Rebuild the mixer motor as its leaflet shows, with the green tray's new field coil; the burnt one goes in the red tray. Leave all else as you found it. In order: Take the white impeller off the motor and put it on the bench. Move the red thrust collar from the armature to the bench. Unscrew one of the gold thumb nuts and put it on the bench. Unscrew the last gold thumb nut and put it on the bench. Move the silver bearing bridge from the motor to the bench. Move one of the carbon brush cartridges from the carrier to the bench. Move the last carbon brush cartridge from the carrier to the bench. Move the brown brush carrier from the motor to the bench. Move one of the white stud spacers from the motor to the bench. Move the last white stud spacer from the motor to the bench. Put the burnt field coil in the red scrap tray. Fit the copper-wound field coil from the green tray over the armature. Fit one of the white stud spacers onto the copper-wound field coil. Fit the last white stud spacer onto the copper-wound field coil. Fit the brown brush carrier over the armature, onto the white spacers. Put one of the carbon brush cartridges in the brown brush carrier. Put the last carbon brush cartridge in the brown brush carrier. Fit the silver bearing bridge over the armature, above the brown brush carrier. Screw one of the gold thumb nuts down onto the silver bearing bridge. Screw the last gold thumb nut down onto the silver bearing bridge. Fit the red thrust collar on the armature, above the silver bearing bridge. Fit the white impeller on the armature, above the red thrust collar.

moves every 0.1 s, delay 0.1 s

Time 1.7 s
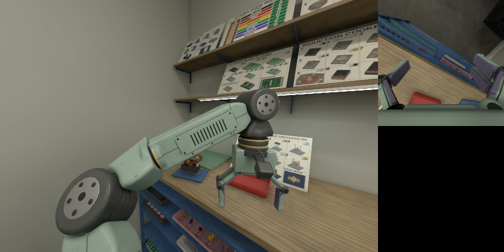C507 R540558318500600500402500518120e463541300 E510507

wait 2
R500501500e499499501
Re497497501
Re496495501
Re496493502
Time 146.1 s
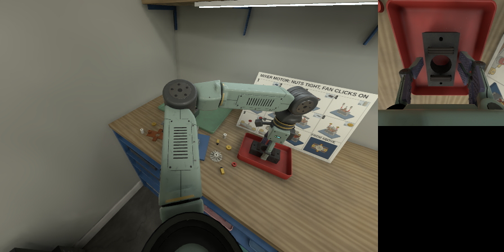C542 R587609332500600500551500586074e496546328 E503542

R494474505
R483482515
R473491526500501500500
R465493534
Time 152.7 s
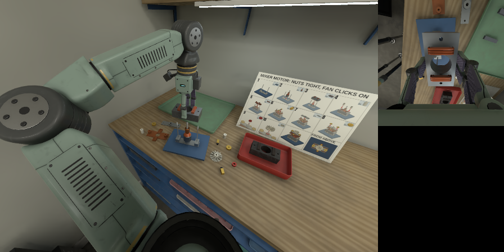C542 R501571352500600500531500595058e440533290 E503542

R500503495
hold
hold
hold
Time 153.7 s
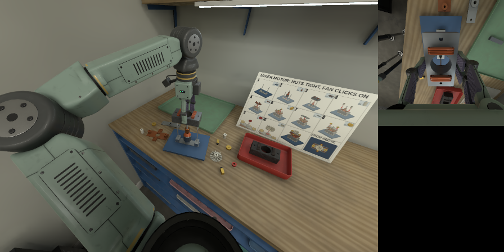C542 R501575349501600500529500596058e437535288 E503542

R500510499
R500506499
R500504499
R500501500
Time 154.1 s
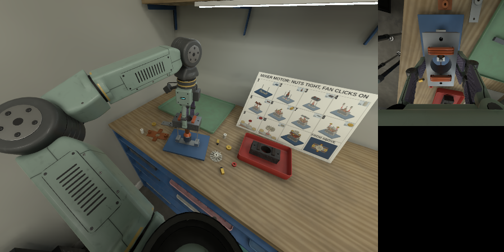C542 R501580349500600500529500596058e436538288 E503542

R500500500
hold
R500497499500500501500
hold
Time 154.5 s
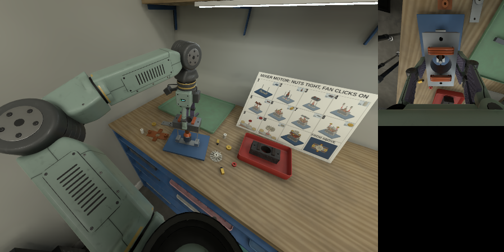C542 R501582349501600500529500596058e436538288 E503542

hold
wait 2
R500496499
hold
hold
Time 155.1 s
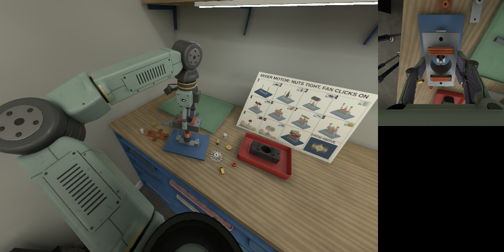C542 R501581348500600500529500596058e436538288 E503542

hold
R500505500
R500515500
R500524499
R500528499
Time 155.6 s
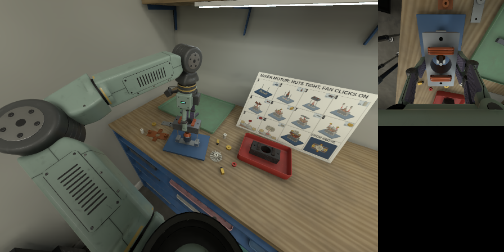C542 R501585349499600500529500596058e435539289 E503542

R500529499
R500526500
R500519500
R500513499
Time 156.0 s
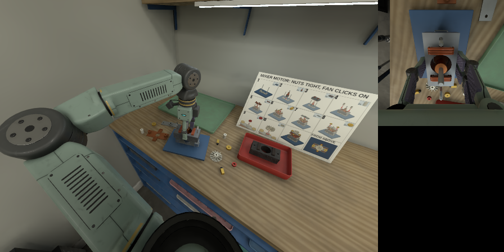C542 R501599348500600500529500596058e433545289 E503542

R500507499
R500502500
hold
hold
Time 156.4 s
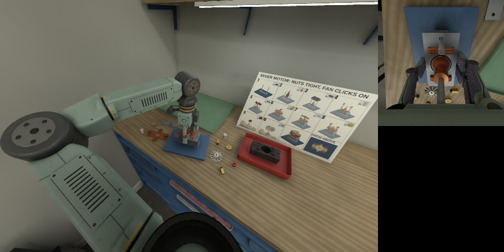C542 R501604349500600500529500596058e432547290 E503542

R500501499500500500515
R500501499500500500509
hold
hold
R500500500
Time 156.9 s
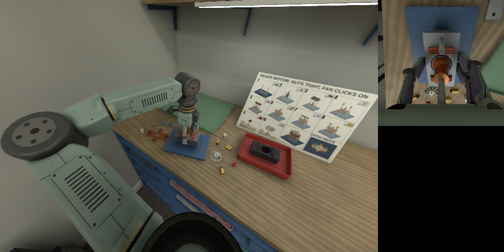C542 R501604348500600500529500596067e432547290 E503542

hold
R500495500
R500488500
R500479500
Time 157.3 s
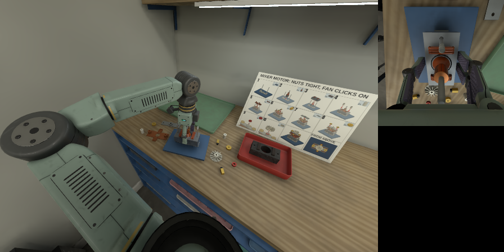C542 R501602348500600500529500596067e432546290 E503542

R500472500e503492499
R500468500
R500467500
R500467500
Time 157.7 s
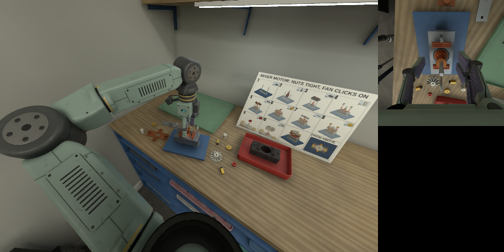C542 R501590348500600500529500596067e434543289 E503542

R500469500
R495475502
R485483505
R473494509
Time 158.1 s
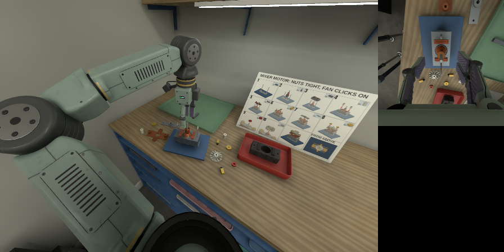C542 R499578349500600500529500596067e436537288 E503542

R462504513
R454512515
R453516515
R452519515e487519492
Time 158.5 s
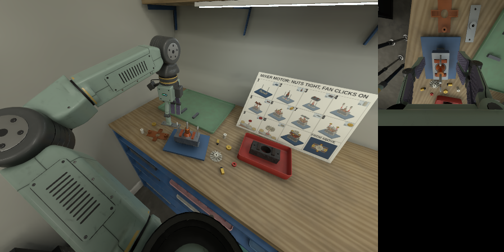C542 R482580354500600500529500596067e432540284 E503542

R453520515
R453522515
R455522515
R455524515
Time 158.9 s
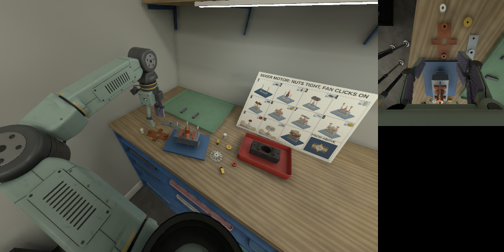C542 R462589361500600500529500596067e427547281 E503542

R458525514
R462525512
R469522510
R479518507
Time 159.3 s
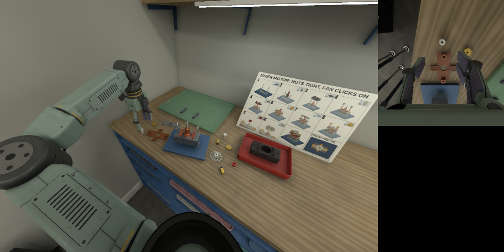C542 R445600366500600499529501596067e425554280 E503542

R486515505
R492511503
R497508501
R499504500
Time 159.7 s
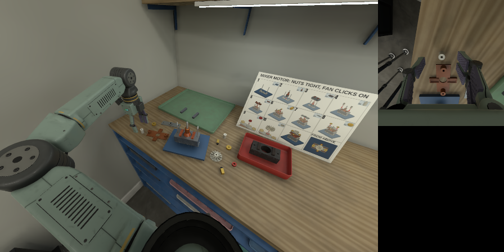C542 R439606368500600500529500596067e424558280 E503542

hold
hold
R500506500500500500461
R500512500
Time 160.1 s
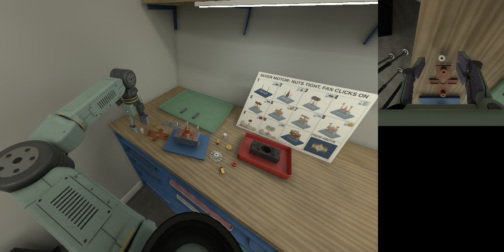C542 R439606368500600500529500596067e423558280 E503542

R500513500
R500511501
R500508500
R501505500
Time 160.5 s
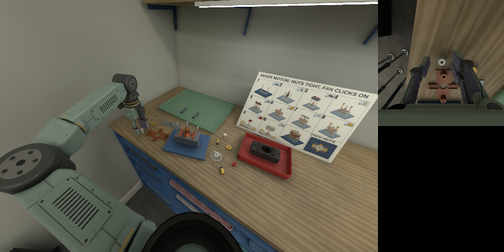C542 R439612369500600500529500596042e423560280 E503542

hold
hold
hold
R500500500500500500479
hold
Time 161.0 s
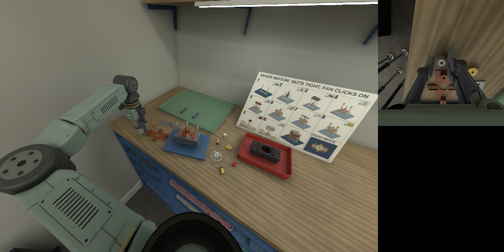C542 R439612368500600500529500596028e423561280 E503542

hold
hold
hold
hold
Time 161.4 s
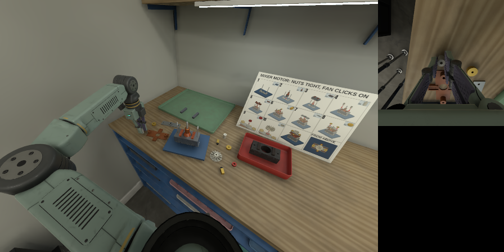C542 R439613368500600500529500596014e423561280 E503542

hold
hold
R500498500
R500496500
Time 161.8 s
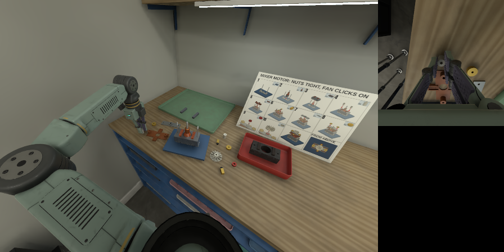C542 R439612368500600500529500596013e423561280 E503542

R504490499
R513481496
R524473492
R533469489e503486499
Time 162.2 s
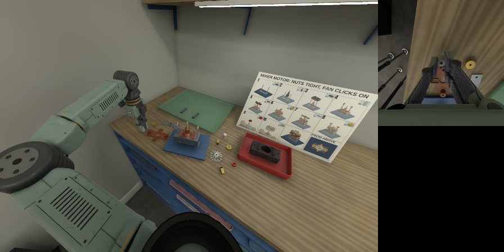C542 R443606367500600500529500596013e423559280 E503542

R539468487
R542469486
R542471486
R542472486
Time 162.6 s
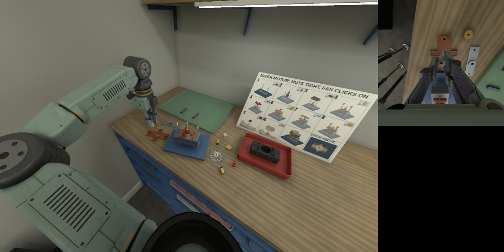C542 R460593362499600501529500596013e425552280 E503542

R543473486
R543475486
R540478487
R534483489
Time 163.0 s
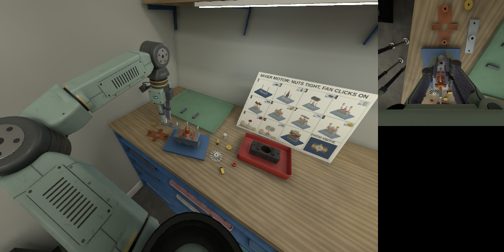C542 R478582355499600500529500596013e429543282 E503542

R526489491
R520494494e505498506
R513499496
R506502498
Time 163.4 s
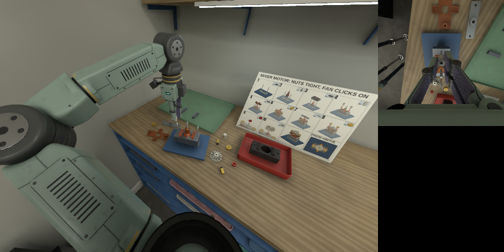C542 R489577352500600500529500596013e433539284 E503542

R502502499
hold
hold
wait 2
R500502501
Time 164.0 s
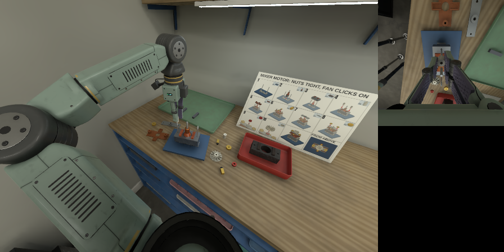C542 R490578352500600500529500596013e433539285 E503542

R499504501
R499505500
R500507500
R500513500
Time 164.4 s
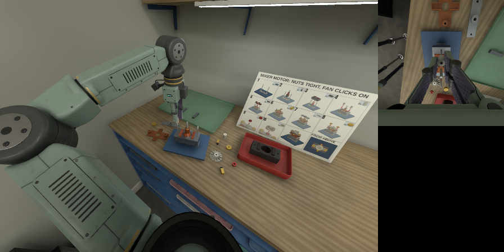C542 R489579352500600500529500596013e433540285 E503542

R500519500
R500525500
R500527500
R500523500
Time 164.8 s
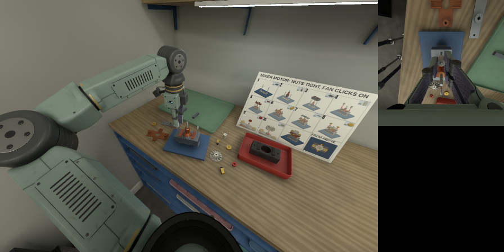C542 R489587352500600500529500596013e431543285 E503542

R500517500
R500511500
R500506500
hold
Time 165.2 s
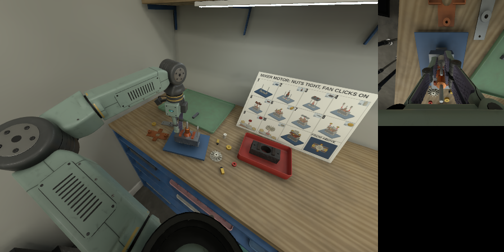C542 R489595352500600500529500596013e430546285 E503542

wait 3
R500501500
hold
hold
R500501500500500500515
hold
hold
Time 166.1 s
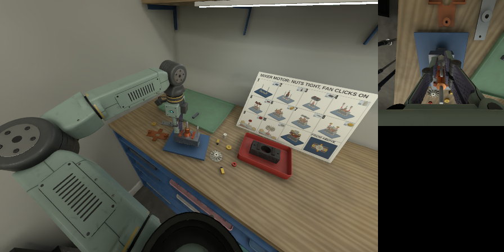C542 R489596352500600500529500596014e430547285 E503542

hold
hold
hold
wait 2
R500493500
